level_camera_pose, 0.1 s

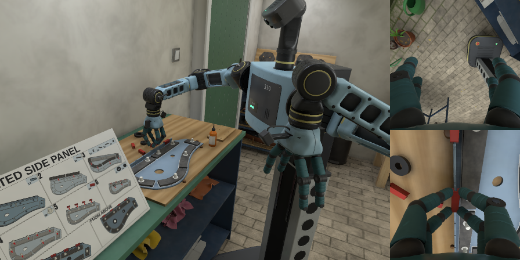R -163 554 1164, 1 100 0, 88 -1 -47, 6, tips 18 -10 130, 19 13 130, -19 10 131, -19 -12 130. L 218 320 502, 0 100 0, -29 0 96, 112, tips 19 66 131, 19 -66 131, -19 -66 131, -19 66 131. Base. Camera 1444, 2 38 92, 100 -5 0
R459639541501600500588499453006t500500500i500500500m500500500r500500500 L555580376500600500471500596112t500500500i500500500m500500500r500500500 B500500500

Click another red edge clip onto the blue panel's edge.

R459639541500600500589500455000t500517491i500472484m500472481r500529483 L555580375
